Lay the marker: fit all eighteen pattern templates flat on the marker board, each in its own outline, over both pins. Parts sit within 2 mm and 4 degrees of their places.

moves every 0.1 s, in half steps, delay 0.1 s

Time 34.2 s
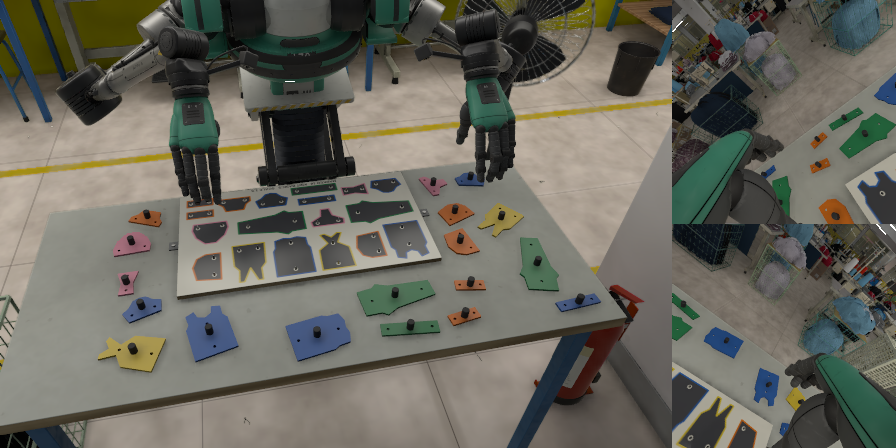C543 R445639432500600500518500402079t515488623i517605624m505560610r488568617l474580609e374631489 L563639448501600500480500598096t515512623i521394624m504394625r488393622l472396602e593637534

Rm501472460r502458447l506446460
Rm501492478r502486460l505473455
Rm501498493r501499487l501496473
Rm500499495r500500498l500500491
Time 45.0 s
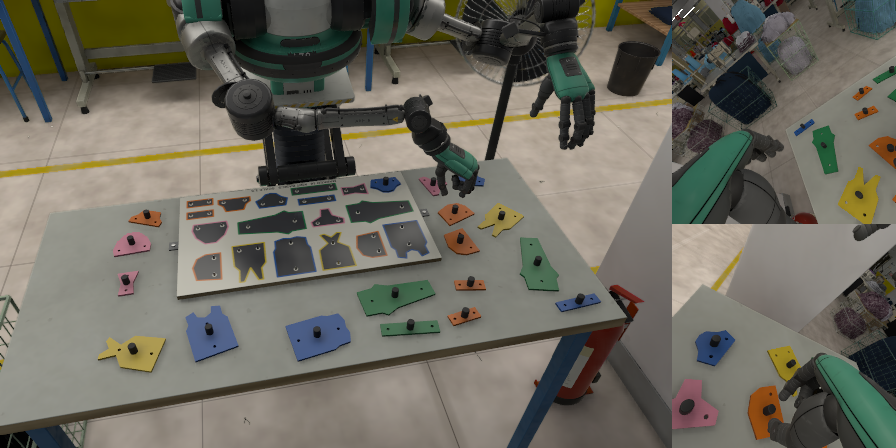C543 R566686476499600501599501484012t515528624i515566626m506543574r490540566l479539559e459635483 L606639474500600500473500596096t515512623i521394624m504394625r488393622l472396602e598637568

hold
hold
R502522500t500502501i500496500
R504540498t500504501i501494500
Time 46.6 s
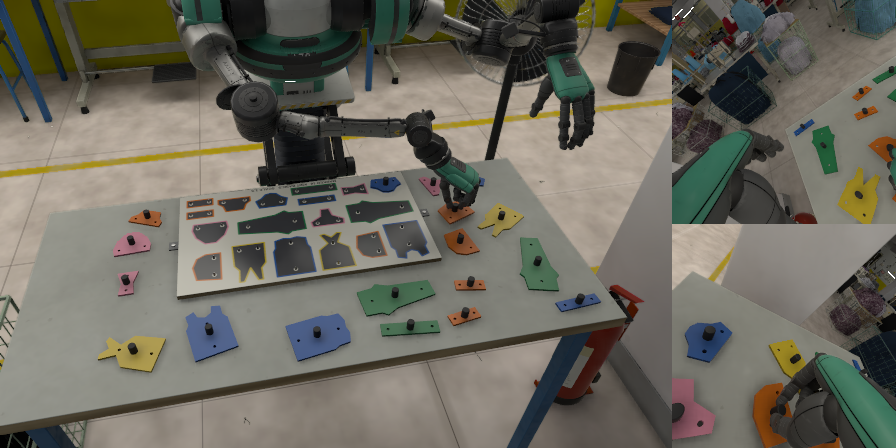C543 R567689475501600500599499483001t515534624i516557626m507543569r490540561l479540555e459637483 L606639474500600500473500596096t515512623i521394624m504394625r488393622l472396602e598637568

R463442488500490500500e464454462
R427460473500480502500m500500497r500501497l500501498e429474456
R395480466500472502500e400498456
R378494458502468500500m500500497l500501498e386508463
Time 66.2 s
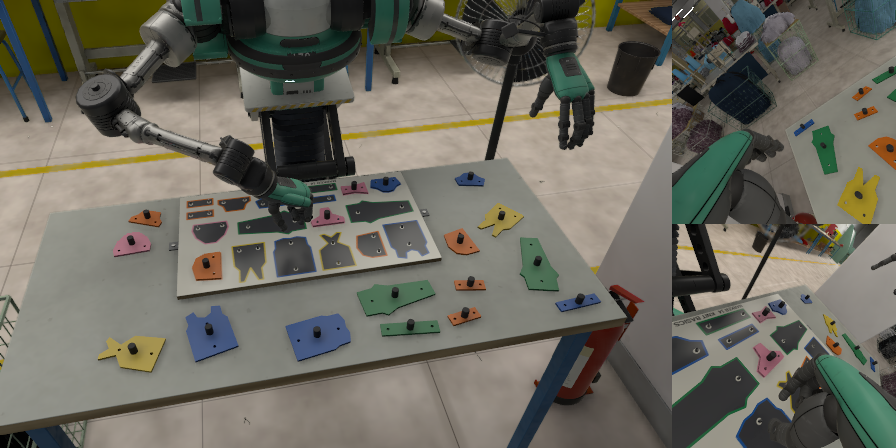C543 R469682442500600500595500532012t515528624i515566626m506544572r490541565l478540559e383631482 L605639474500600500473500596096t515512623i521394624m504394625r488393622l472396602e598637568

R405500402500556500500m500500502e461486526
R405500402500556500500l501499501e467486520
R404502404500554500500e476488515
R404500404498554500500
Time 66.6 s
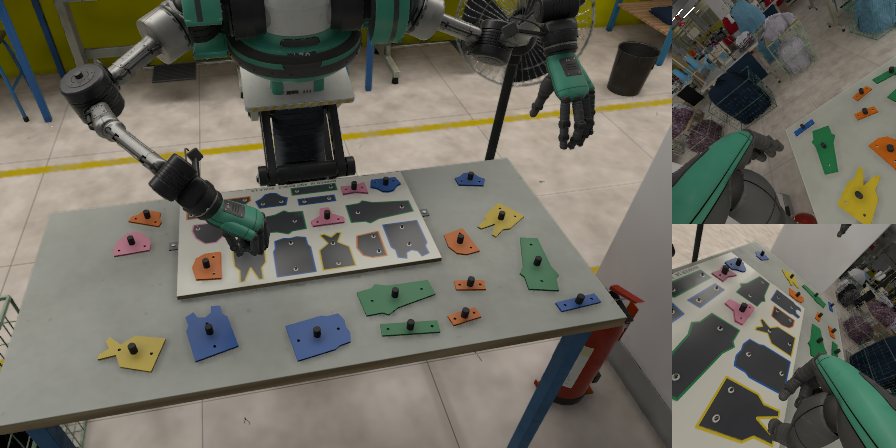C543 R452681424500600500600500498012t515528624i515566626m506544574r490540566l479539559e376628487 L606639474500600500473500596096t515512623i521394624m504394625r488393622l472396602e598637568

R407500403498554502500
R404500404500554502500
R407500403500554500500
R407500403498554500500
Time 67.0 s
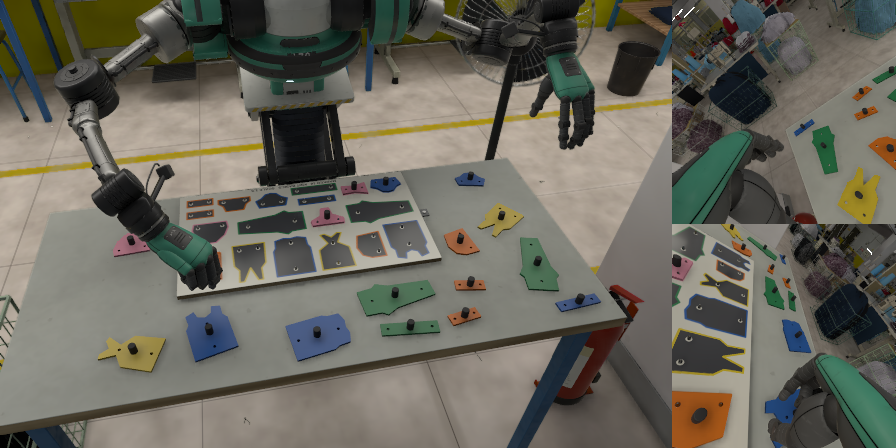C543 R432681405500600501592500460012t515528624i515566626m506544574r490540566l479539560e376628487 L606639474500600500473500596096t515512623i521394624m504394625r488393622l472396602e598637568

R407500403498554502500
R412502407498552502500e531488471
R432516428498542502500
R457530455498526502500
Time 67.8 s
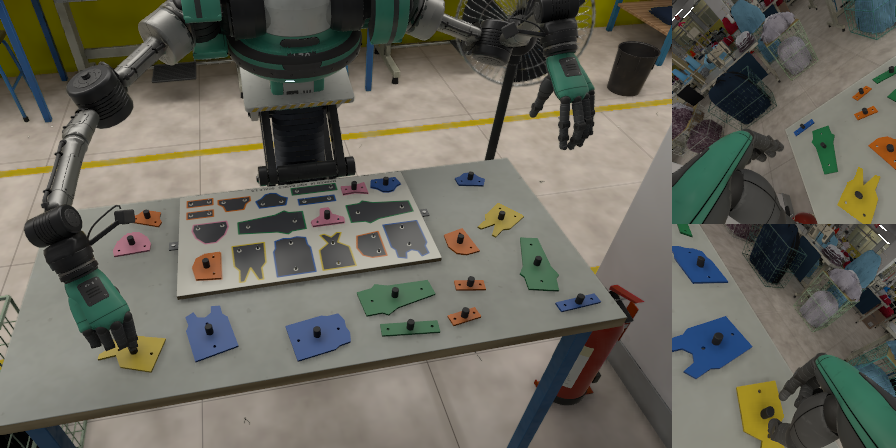C543 R409686382501600500565500424012t515528624i515566626m506544574r490540566l479539560e385627480 L606639474500600500473500596096t515512623i521394624m504394625r488393622l472396602e598637568

hold
hold
R502520500t500505500i500494500
R502538500
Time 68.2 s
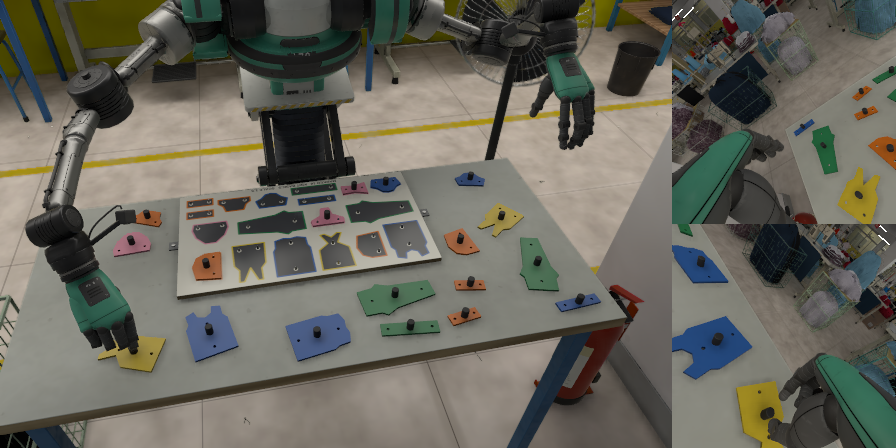C543 R409687382500600500565500424011t515528624i515565626m506544574r490540566l479539560e385628480 L606639474500600500473500596096t515512623i521394624m504394625r488393622l472396602e598637568

R502538500i500494500
R500520500t500504500i501494500
R500506500t500504500i501494500
R500502502t500502500
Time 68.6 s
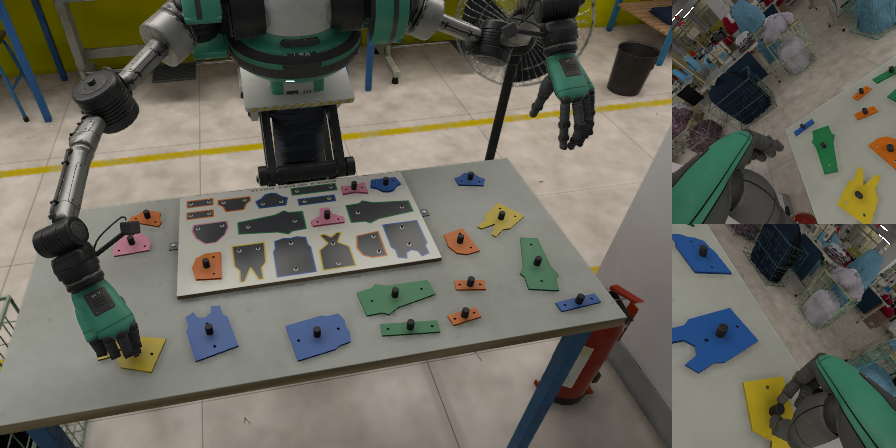C543 R409692381500600500565500424003t515533625i516559626m506544574r490540566l479539560e387630480 L606639474500600500473500596096t515512623i521394624m504394625r488393622l472396602e598637568

Rt501504499i501495498m500500499l500500499
Rt501508497i501491496m500500497r500500497l500500498
R500502500t501511497i501490496l501500497
Rt501511497i501489497m500500497r500500497
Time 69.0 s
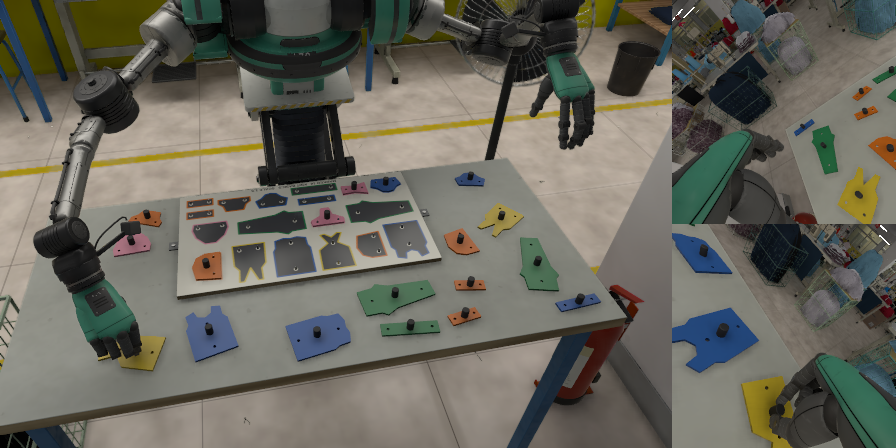C543 R410693382500600500565500424002t515533624i516557625m506544573r490540565l479539558e387630480 L606639474500600500473500596096t515512623i521394624m504394625r488393622l472396602e598637568

R500496500i502490497m500500497r500500497l501501497
R500474500m500500497r500500497
R502450500498502500500m500500497r500500497l500500498
R515436508498506500500m500500497r500500497l500500498
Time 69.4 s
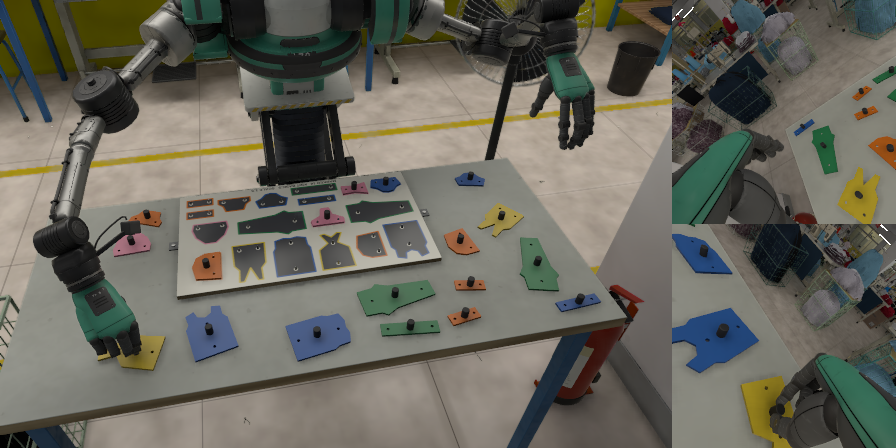C543 R410690382500600500565500424002t515533624i516557626m506544569r490540561l479540555e385628481 L606639474500600500473500596096t515512623i521394624m504394625r488393622l472396602e598637568

R531442524500514500500
R565462546500528500500t502511497m500500497r500501497l500501498
R595484565500540500500
R614496578500546498500m500500497l500501498e469484521
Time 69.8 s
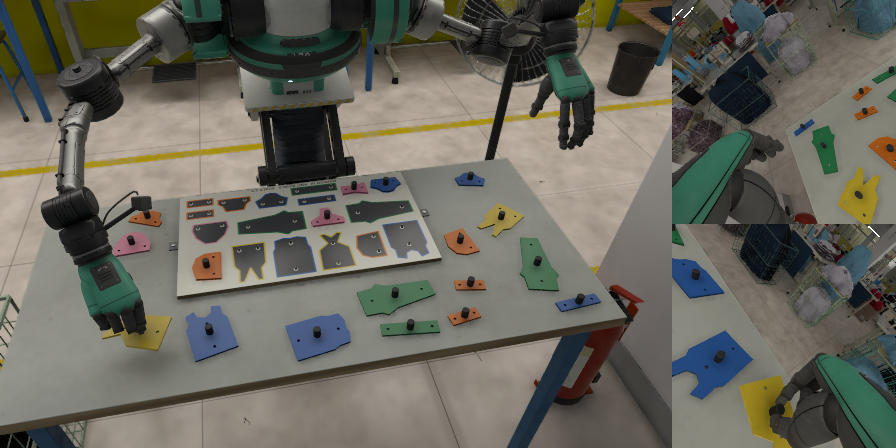C543 R421680390499600499550500413002t515534624i517557626m507544565r490541558l479540552e375625486 L605639474500600500473500596096t515512623i521394624m504394625r488393622l472396602e598637568

R618498578500546498500e492490503
R616498578502548498500t502510497m500501498r499501499l500501499
R616498578502548498500
R614498578500548498500
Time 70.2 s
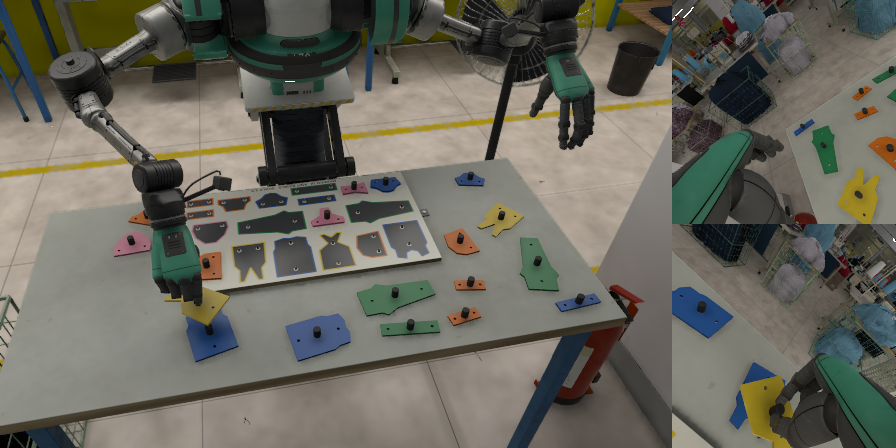C543 R445680406500600500519500402002t515534624i517557626m507545563r490542556l478541551e376625485 L606639474500600500473500596096t515512623i521394624m504394625r488393622l472396602e598637568

R614498578500548500500r500502499
R614498576500548500500e584522453
R616500578502548500500e602520453
R614500578502548500500e616522457
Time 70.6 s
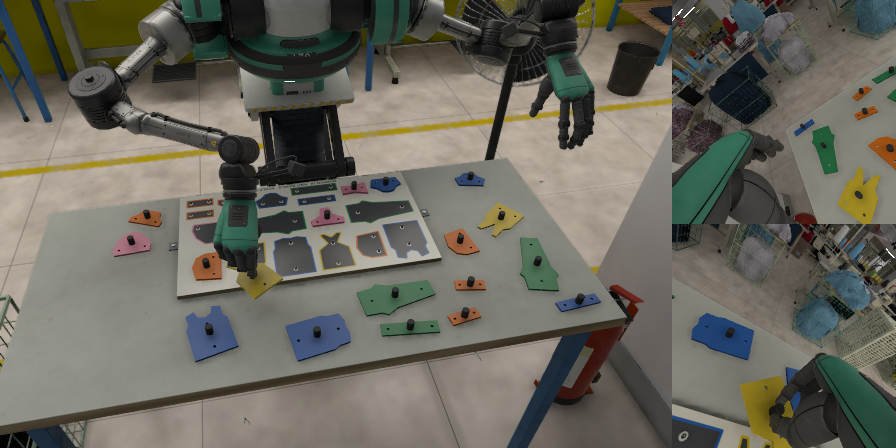C543 R468680421500600499486499401002t515534624i517557626m507545563r490543556l478541551e392629477 L606639474500600500473500596096t515512623i521394624m504394625r488393622l472396602e598637568

R614498578502548500500e629526467
R614500578502548500500e637528478
R608500573500546500500e638524492
R582512558500536500500e608520502
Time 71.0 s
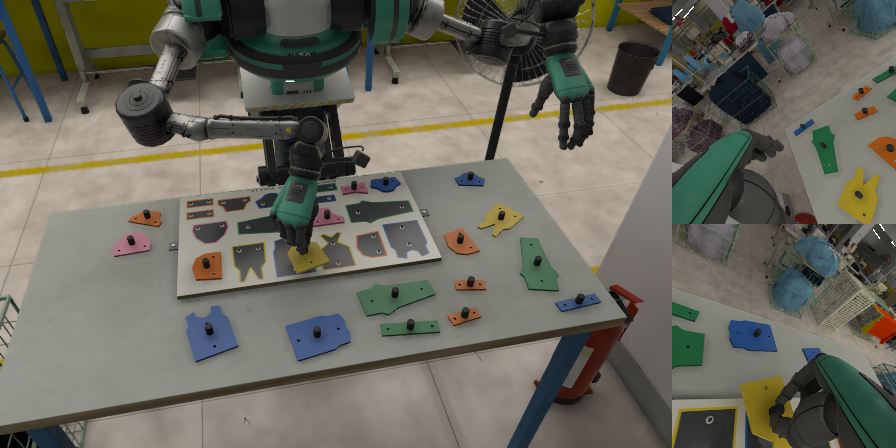C543 R491680436500600500454500411002t515534624i517557626m507545563r490543556l478541551e419635472 L606639474500600500473500596096t515512623i521394624m504394625r488393622l472396602e598637568

R552520538500522500500e570508504
R524530517e532498500
R507530505e510498499
R498520500
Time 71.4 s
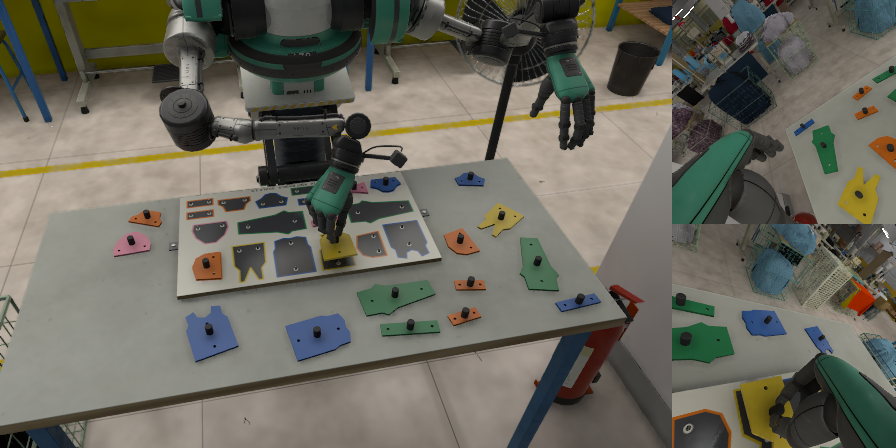C543 R498685441500600499445499416002t515534624i517557626m507545563r490543556l478541551e428635472 L606639474500600500473500596096t515512623i521394624m504394625r488393622l472396602e598637568

hold
R500500500500502500500
hold
hold
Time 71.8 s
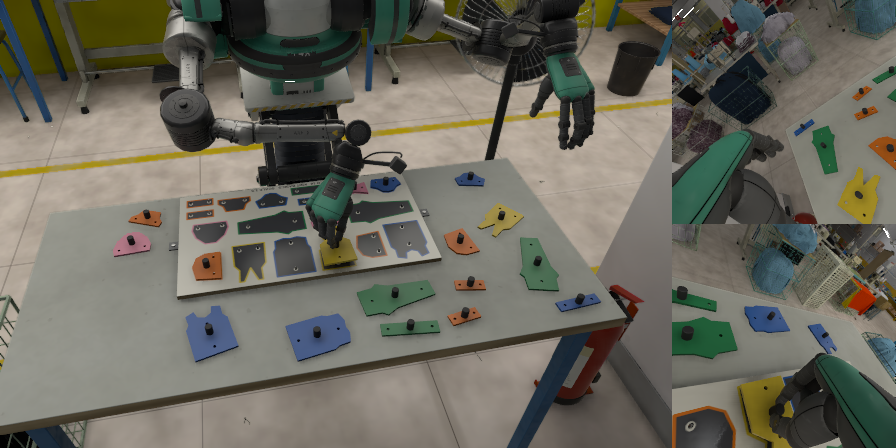C543 R498687441500600500445499417002t515534624i517557626m507545563r490543556l478541551e429636473 L606639474500600500473500596096t515512623i521394624m504394625r488393622l472396602e598637568

hold
R498498500500504500500
R498500500500506500500
R500504500500506500500
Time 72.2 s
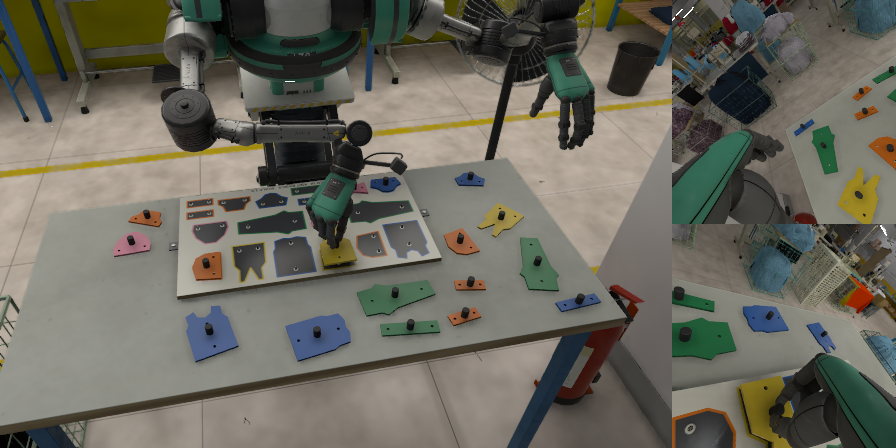C543 R498687441500600500443499418002t515534624i517557626m507545563r490543556l478541551e429636473 L606639474500600500473500596096t515512623i521394624m504394625r488393622l472396602e598637568

R500508500t503511497
R500510502
R500512502
R500512500
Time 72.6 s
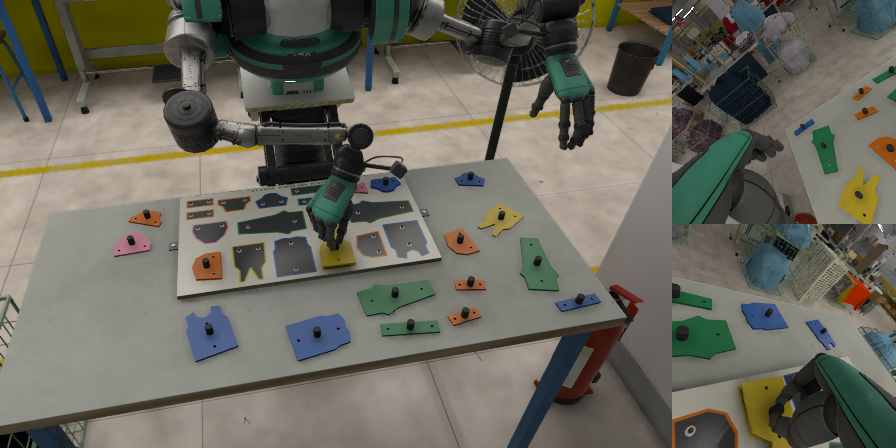C543 R498689441500600500442499419002t516534624i517557626m507545563r490543556l478541551e429637473 L606639474500600500473500596096t515512623i521394624m504394625r488393622l472396602e598637568

R500510500
hold
hold
hold
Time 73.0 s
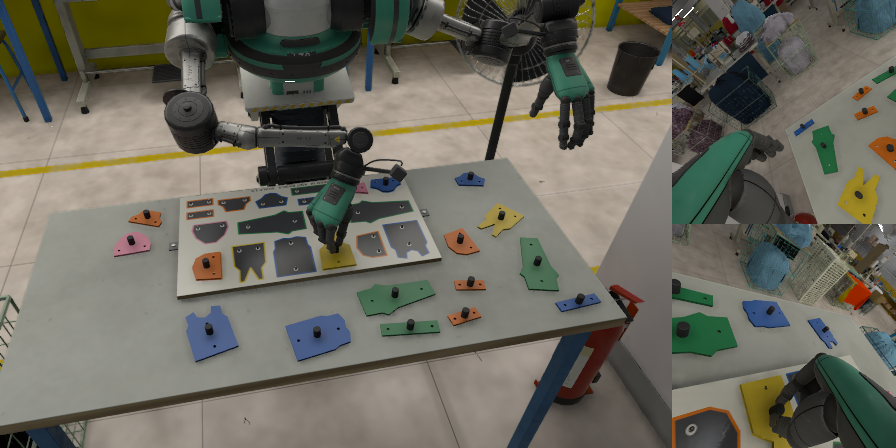C543 R498690441500600500442499419004t515533625i516558626m507545563r490543556l478541551e429638473 L606639474500600500473500596096t515512623i521394624m504394625r488393622l472396602e598637568

R500500500t501506498i500494498
Rt500501500i500499500
R500502500t500499500i500501500
Rt500498500i500502500
Rt501498500i500502500
R500496500t501497500i500503500
R498478500t500494500i499507500m500500502r500499502l500499502
R496458498t500497500i499506499m500499506r500498506l500498505e495470487
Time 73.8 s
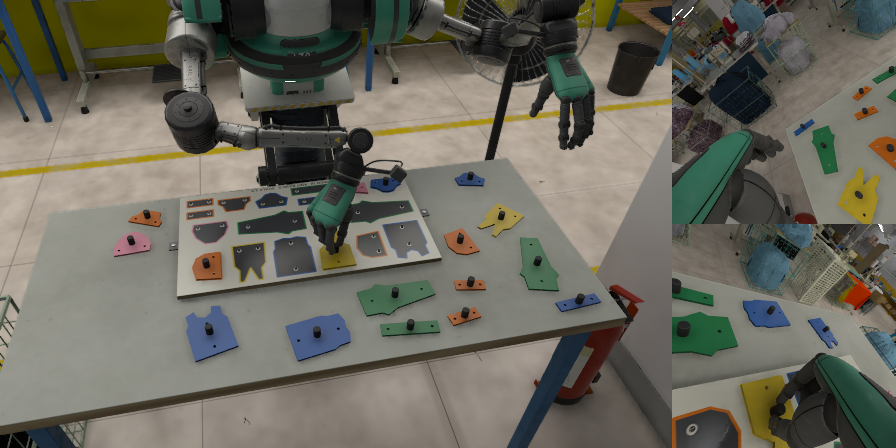C543 R498689441500600500442499419009t515529625i516562626m507545563r490543556l478541551e429637473 L606639474500600500473500596096t515512623i521394624m504394625r488393622l472396602e598637568

R485454488500504500500m500499504r500498504l500499504e488454482
R471462474500508500500m500499507r500497504e480448482
R443478449500518500500m500500504r500498504l501499503e463458486
R418490428500526500500m500501504e451474492
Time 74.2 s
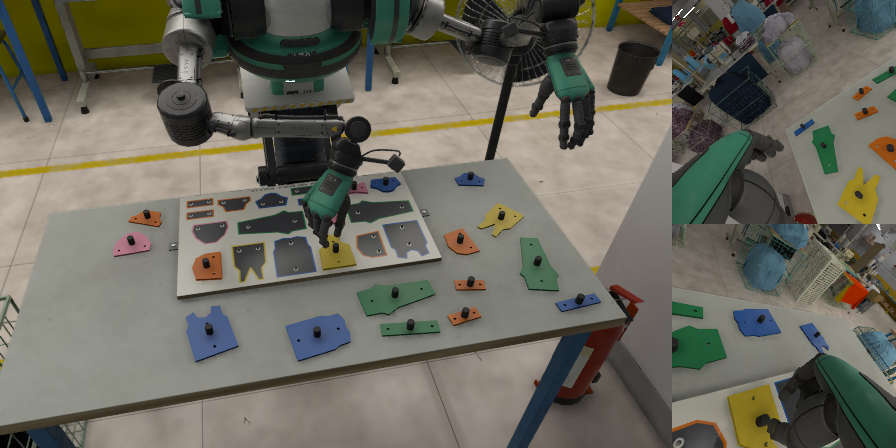C543 R494682438500600499439499421012t515528625i515566625m507544570r490540561l478540555e425628470 L606639474500600500473500596096t515512623i521394624m504394625r488393622l472396602e598637568

R401500416502530500500m500500502l501499503e446488498
R401500414502530500500m500499503r500500502e450492500
R401500414500528500500m499500502e458492501
R403498414498528500500m499500502r500501501l500500501e466492500
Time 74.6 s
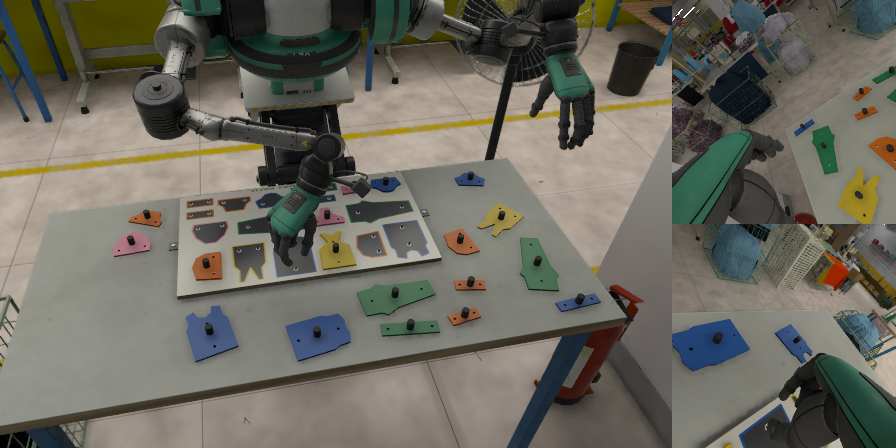C543 R472682419500600500422500437012t515528625i515567625m506543574r490539565l479539559e415626470 L606639474500600500473500596096t515512623i521394624m504394625r488393622l472396602e598637568

R401498414498530500500m500500501r500501501e476490501
R401500416500530500500e488492499
R401498414500530500500e498490500
R407504419500528500500e510494497
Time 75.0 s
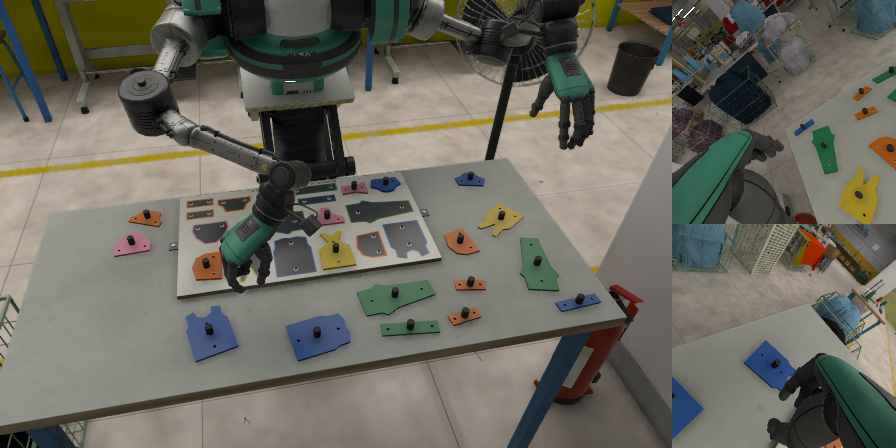C543 R452682401501600501411501455012t515528625i515567625m506543574r490540566l479539559e412624470 L606639474500600500473500596096t515512623i521394624m504394625r488393622l472396602e598637568

R429518437498522502500
R456532461498514502500
R482528484
R494510495
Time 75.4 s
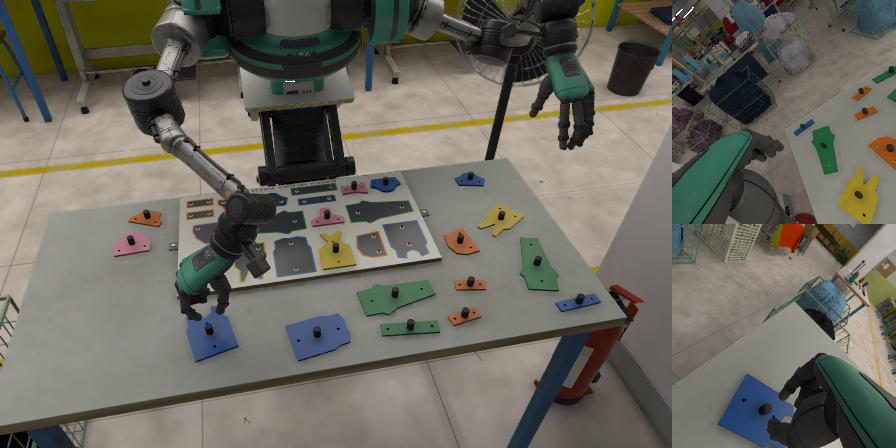C543 R441686392500600500406500465012t515528625i515567625m507543574r490540566l479539559e416625469 L606639474500600500473500596096t515512623i521394624m504394625r488393622l472396602e598637568

hold
hold
R500500500
R500504500t500503500i500498500
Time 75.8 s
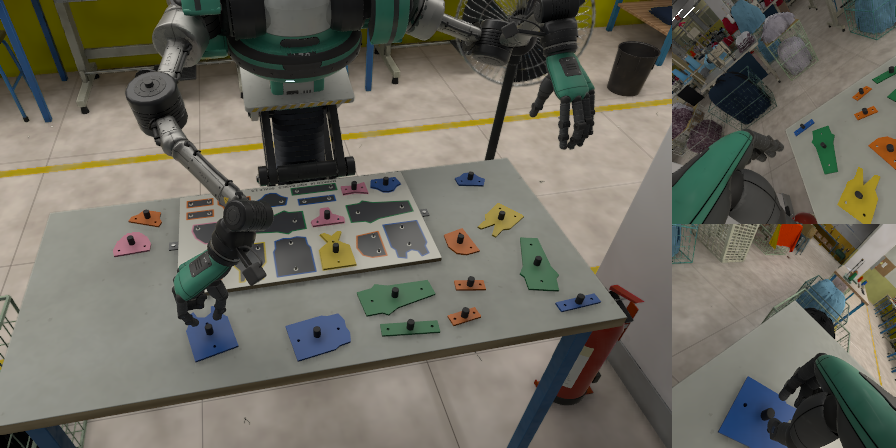C543 R441686392500600500406500465012t515528625i515567625m507543574r490540566l479539559e415625469 L606639474500600500473500596096t515512623i521394624m504394625r488393622l472396602e598637568

R500520500t500505500i500496500
R500536502t500505500
R500536502t500505500i500496500
R500520500t499505500i500496500
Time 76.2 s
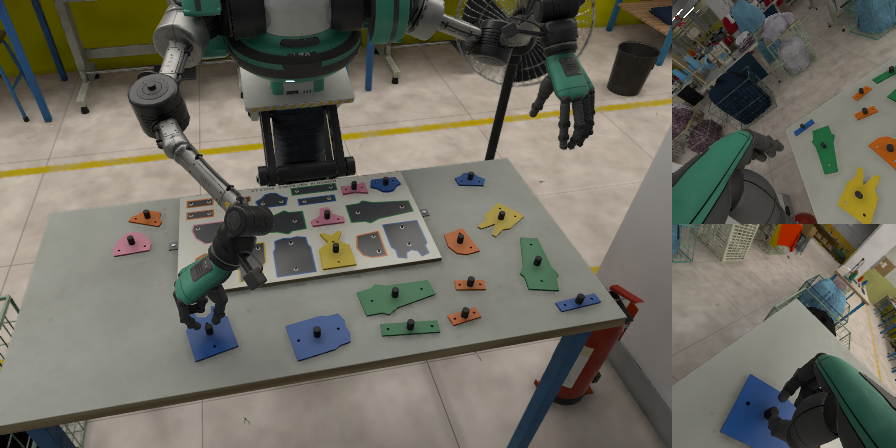C543 R441692392500600500406500465005t515533625i515563625m507543574r490540566l479539559e417628470 L606639474500600500473500596096t515512623i521394624m504394625r488393622l472396602e598637568

R500508500t499505500i500496500
Rt500503500i501495500
Rt501504499i501496499m500500499
Rt501508497i501492497m500500497r500500497l500501498
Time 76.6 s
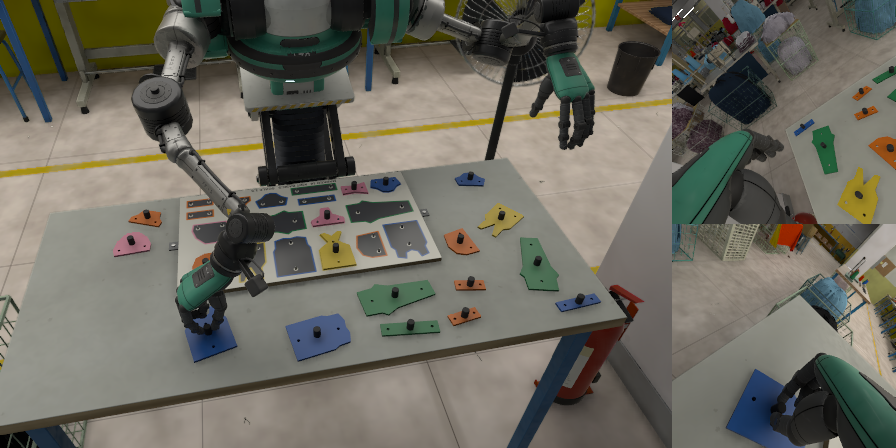C543 R441693392500600500406500465002t515535625i516561626m507543574r490540566l479539559e417628470 L606639474500600500473500596096t515512623i521394624m504394625r488393622l472396602e598637568

Rt501510496i501491496l501500497
Rm500500497r500500497l501501497
R500496500t501511496i501490497m500500497r500500497l501501497
R500474500t501511497m500500497r500500497
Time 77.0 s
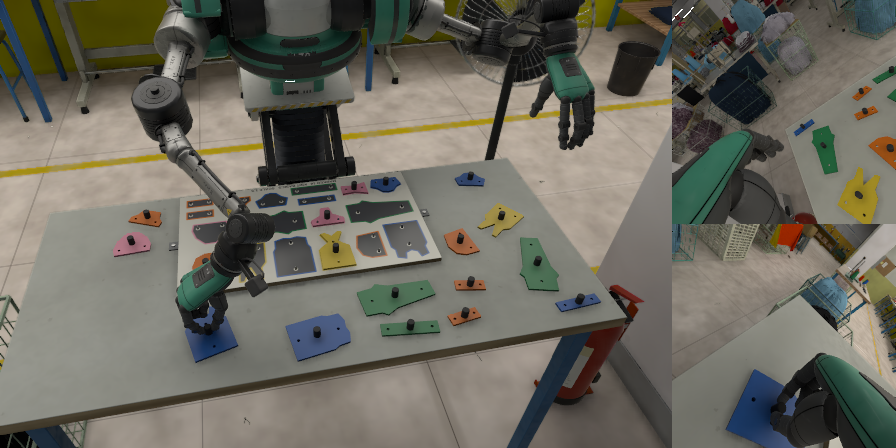C543 R441693392500600500406500465001t515536624i516560625m507544571r490540563l479540556e417628470 L606639474500600500473500596096t515512623i521394624m504394625r488393622l472396602e598637568

R502450500m500500497r500500497l500500498
R509436507500492500500m500500497r500500497l500500498
R522442517500480500500
R547462530500458500500i502490497m500500497r500501497l500501498e458480501
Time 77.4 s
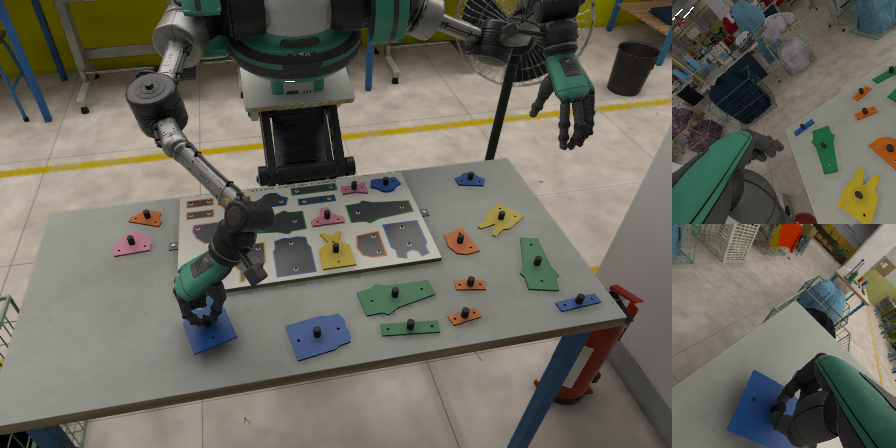C543 R442684393500600500408500462001t515536624i516560625m507544567r490540559l479540554e413624470 L606639474500600500473500596096t515512623i521394624m504394625r488393622l472396602e598637568

R568482542500442500500e457488505
R579496551502432500500m500500497l500501498e461494508
R578498553502430500500r499501499e467498508
R579500551502430500500e473498507
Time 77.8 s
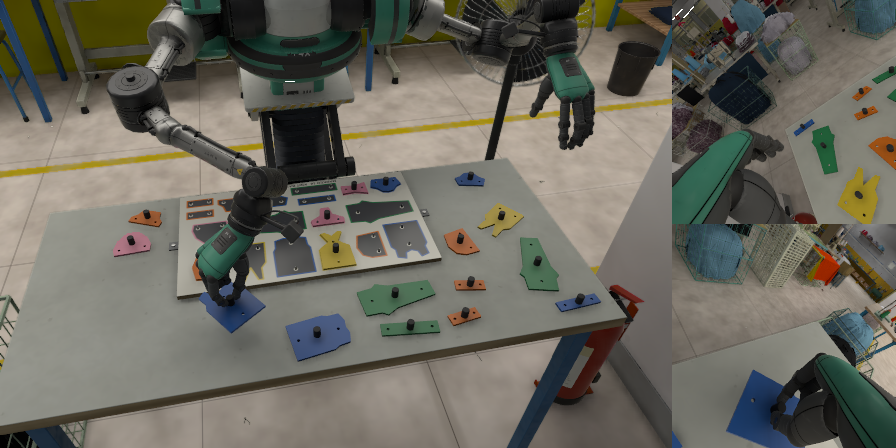C543 R456680401500600500431500428001t515536624i516560625m507544564r490541557l478541551e405623471 L606639474500600500473500596096t515512623i521394624m504394625r488393622l472396602e598637568

R579500551500430498500m500501499r499501499e477498505
R581500552500430498500e483498504
R579498551500430498500e490498503
R579498551500430500500e496498502
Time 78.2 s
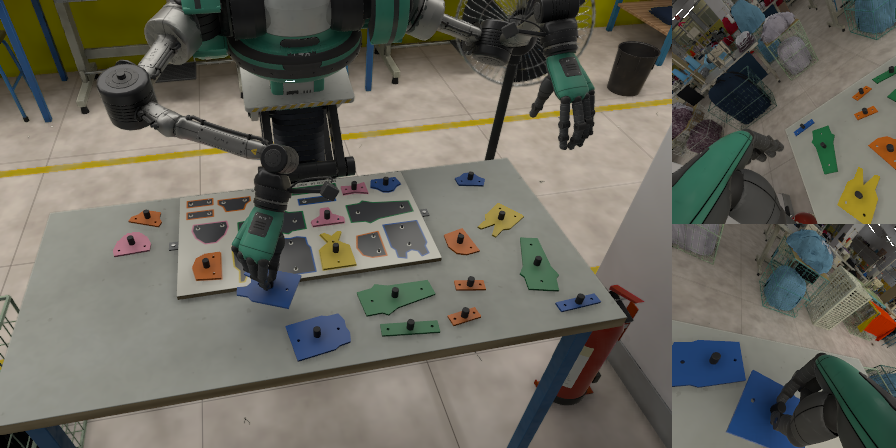C543 R474680413500600500480500402001t515536624i516560625m507545563r490542556l478541551e402622472 L606639474500600500473500596096t515512623i521394624m504394625r488393622l472396602e598637568

R579498551500432500500e500498500
R579500551500432500500e504500498
R579498549502430498500e508500497
R579498549502430498500e513498495
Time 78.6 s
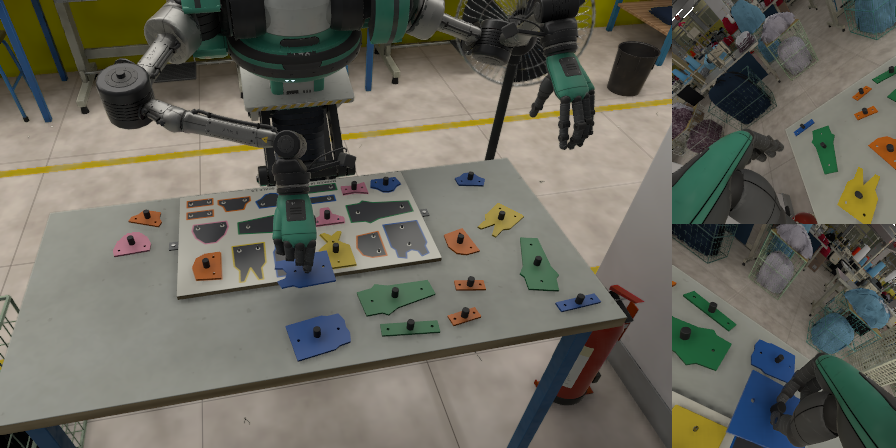C543 R488680422499600500522500402001t515536624i516560625m507545563r490542556l478541551e402622471 L606639474500600500473500596096t515512623i521394624m504394625r488393622l472396602e598637568

R581498550500430498500e519498494
R579498551500432498500e525498493
R579498551500432498500e535498492
R579498549500432500500t502510497r500501499
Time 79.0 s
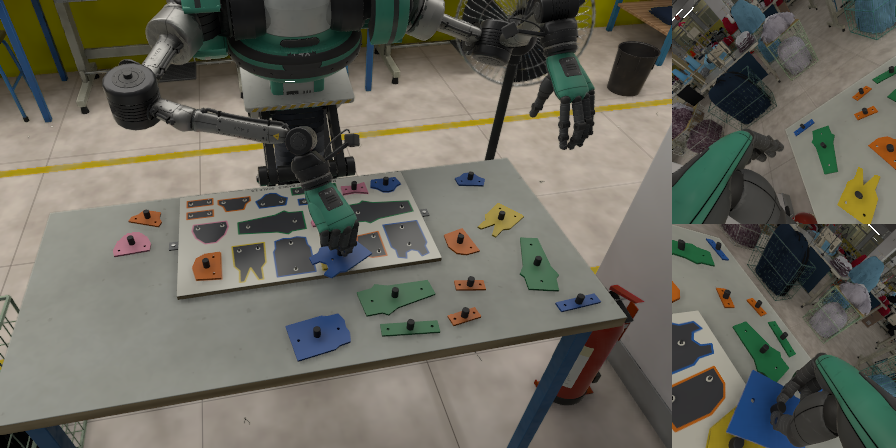C543 R507680434500600500570500429001t515536624i516560625m507545563r490542556l478541551e408622470 L606639474500600500473500596096t515512623i521394624m504394625r488393622l472396602e598637568

R581498552500430500500
R579500551500430498500
R579500549500430498500
R579500549500430500500
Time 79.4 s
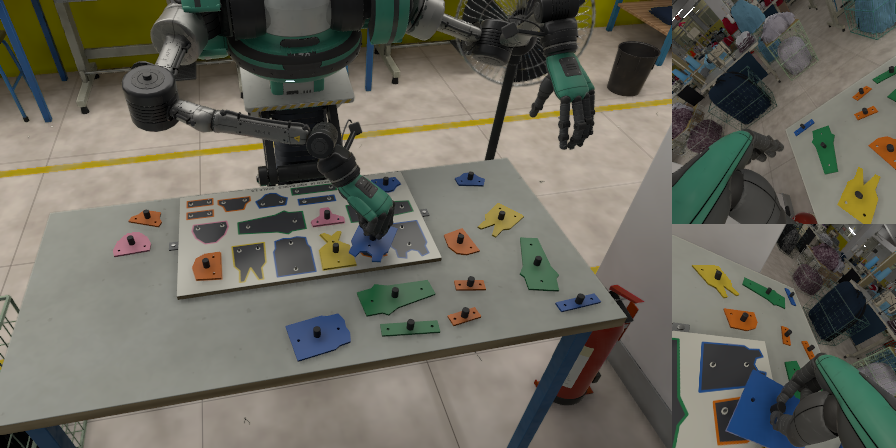C543 R523680444500600500596500471001t515536624i516560625m507545563r490543556l478541551e419623469 L606639474500600500473500596096t515512623i521394624m504394625r488393622l472396602e598637568

R577500549500434500500
R558510539500448498500
R535524524500466498500
R515532510500484500500
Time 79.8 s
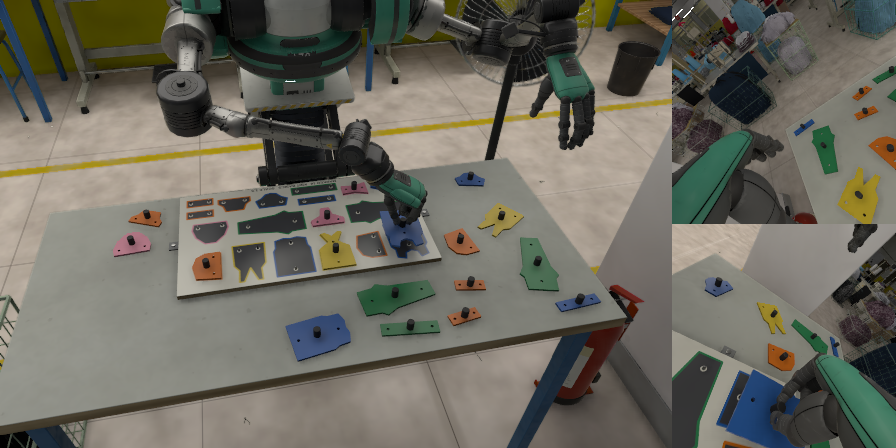C543 R536683452500600500600500508001t515536624i516560625m507545563r490543556l478541551e432627470 L606639474500600500473500596096t515512623i521394624m504394625r488393622l472396602e598637568

R506530505
R500518500
hold
R498500500
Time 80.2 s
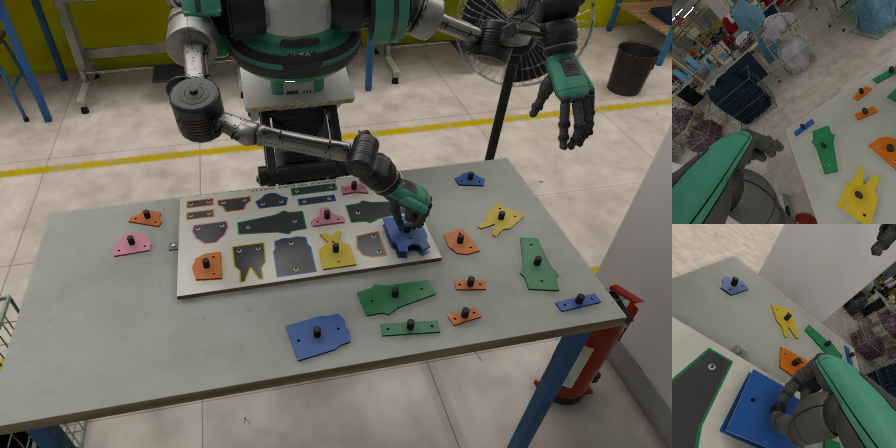C543 R536687452499600500600501510001t515536624i516560625m507545563r490543556l478541551e434629471 L606639474500600500473500596096t515512623i521394624m504394625r488393622l472396602e598637568

hold
hold
R500500500498502500500
R500500502498504500500
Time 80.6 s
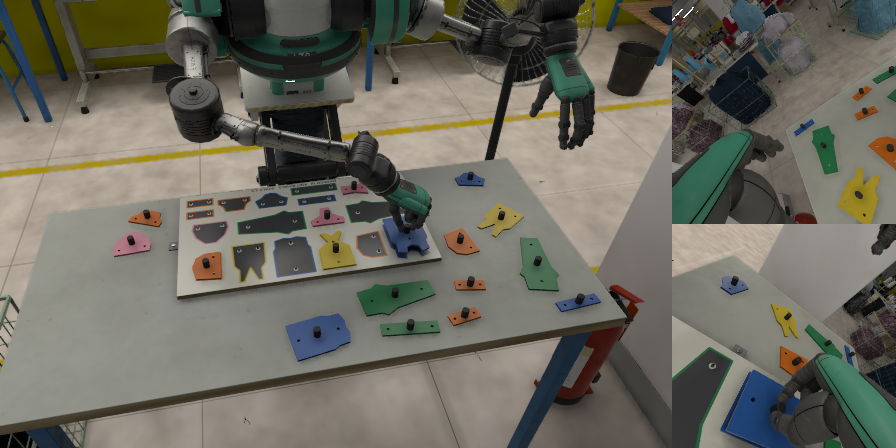C543 R536687452500600500600500509001t515536624i516560625m507545563r490543556l478541551e434629471 L606639474500600500473500596096t515512623i521394624m504394625r488393622l472396602e598637568

R500504502500504500500
R500508502e500496498
R500510500
R500510500
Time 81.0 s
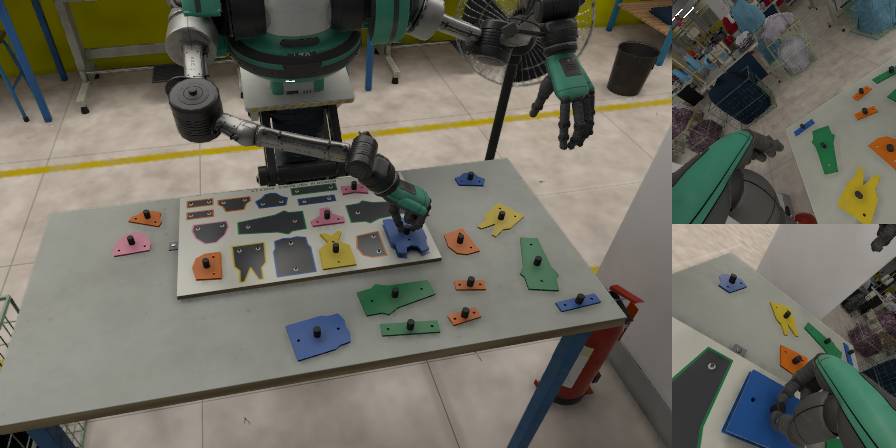C543 R536688452500600500600500508001t515536624i516560625m507545563r490543556l478541551e434629471 L606639474500600500473500596096t515512623i521394624m504394625r488393622l472396602e598637568

R500510500
R500508502t503510497
hold
hold
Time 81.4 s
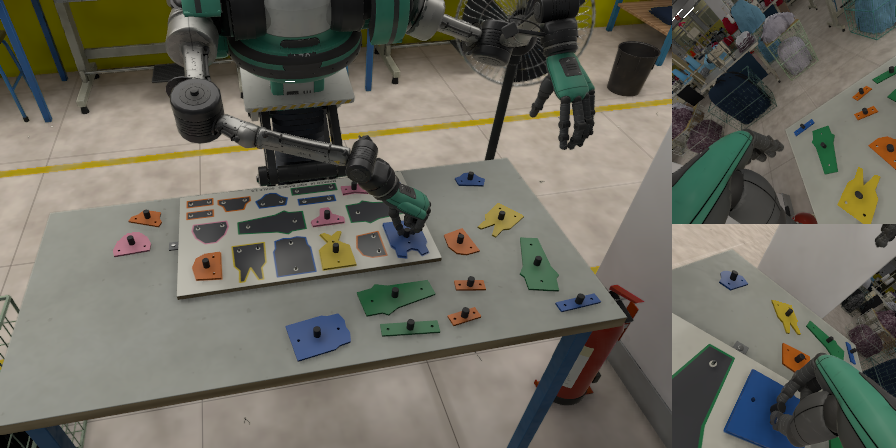C543 R536690452500600500600500508001t516536624i516560625m507545563r490543556l478541551e434630471 L606639474500600500473500596096t515512623i521394624m504394625r488393622l472396602e598637568

hold
R498500500t501506498i500494498
R498502500t500501500i500499500
Rt500499500i500501500
Rt500498500i500502500
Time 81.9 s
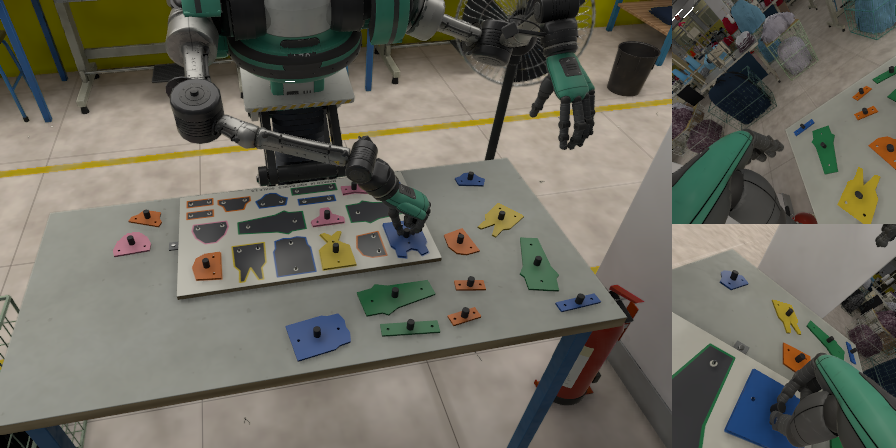C543 R536690452500600500600500508002t516535625i516561626m507545563r490543556l478541551e434630471 L606639474500600500473500596096t515512623i521394624m504394625r488393622l472396602e598637568

Rt500498500i500502500
R500496500t500497500i500502500
R500478500t500494500i500505500m500499503r500499502l500499502
R502458500i500503500m500498504r500499503l500499503
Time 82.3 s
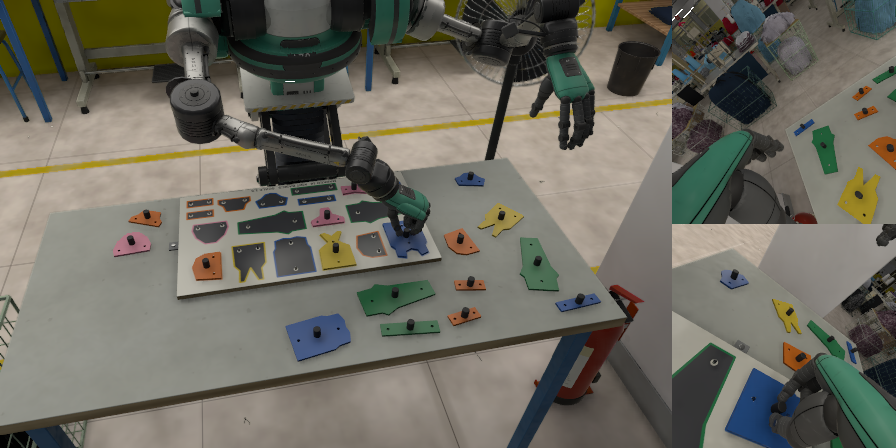C543 R536690452499600500600500508006t516533625i516563626m507545563r490543556l478541551e433629471 L606639474500600500473500596096t515512623i521394624m504394625r488393622l472396602e598637568

R514452500500506500500i499502500m500498507r500498507l501497504
R532460498500514500500m499499507r500500505l501499505
R565478497500526500500m500500503r500499503
R591492496500536500500m500500502r500500502l500500503
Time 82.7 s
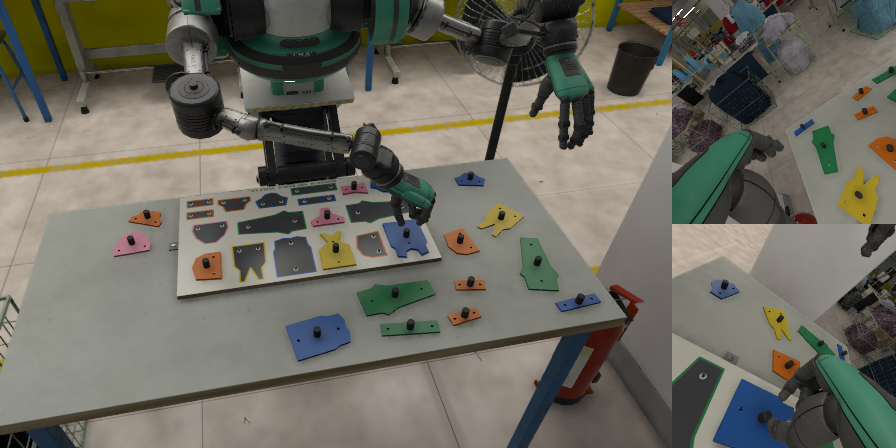C543 R543682452500600500600500498011t516528624i515566626m506543571r490541562l479539557e439625471 L605639474500600500473500596096t515512623i521394624m504394625r488393622l472396602e598637568

R607498496498542500500m500500502r500500502e603480532
R605502496498542498500r500500502l500500502e608482543
R581518497498534498500r500500502
R551534498498522498500m500501501
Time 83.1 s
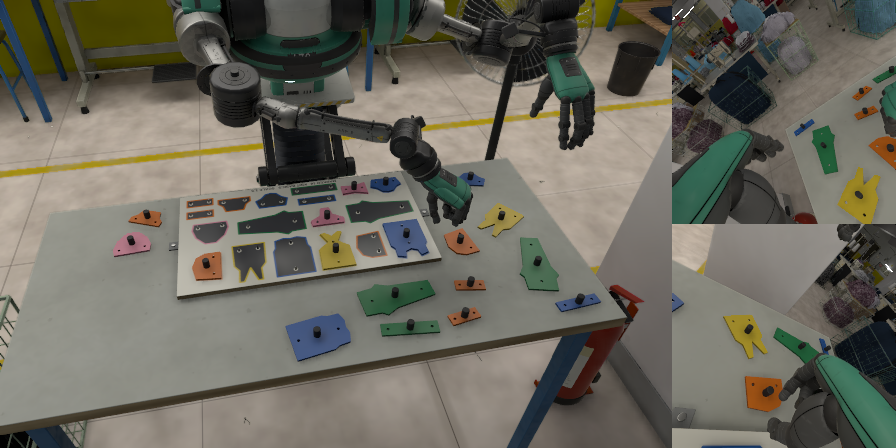C543 R563683451500600501596501471011t516528624i515566626m506542573r490541565l478539559e459623479 L606639474500600500473500596096t515512623i521394624m504394625r488393622l472396602e598637568

R522530499m500501501r500500501
R508514499498504500500m500501501
R500502498
hold
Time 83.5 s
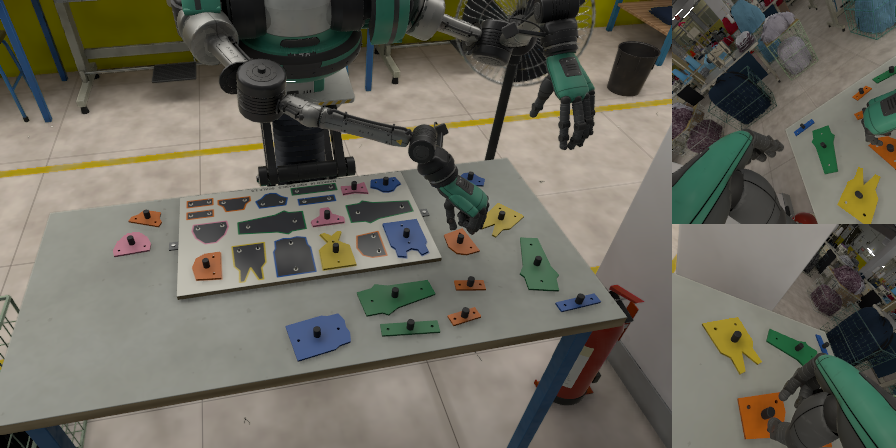C543 R565687451500600500594500467011t516528624i515566626m507543574r490541565l478539559e463625482 L606639474500600500473500596096t515512623i521394624m504394625r488393622l472396602e598637568

hold
hold
R500520500t499505500i500494500
R502536498500500498500
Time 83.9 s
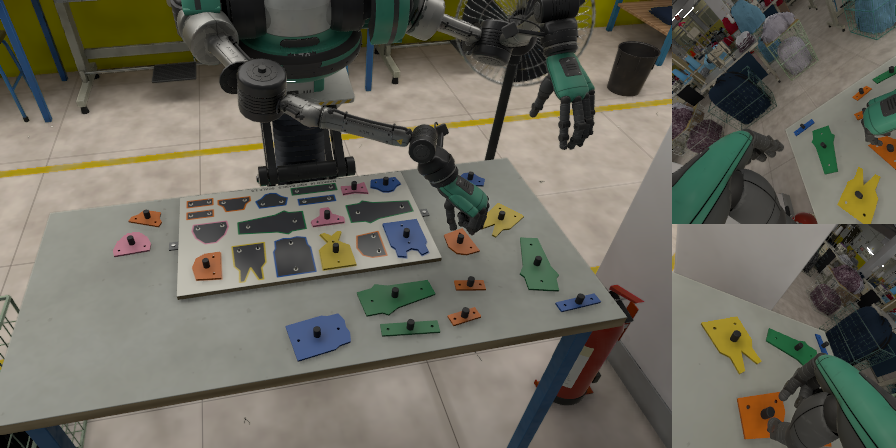C543 R565689450500600500594500467008t515530625i515564626m507543574r490541565l478539559e464625482 L606639474500600500473500596096t515512623i521394624m504394625r488393622l472396602e598637568

R502536500t500505500i501494500
R502520500t500505500i501494500
Rt500505500i501494500
Rt500502499i500497499
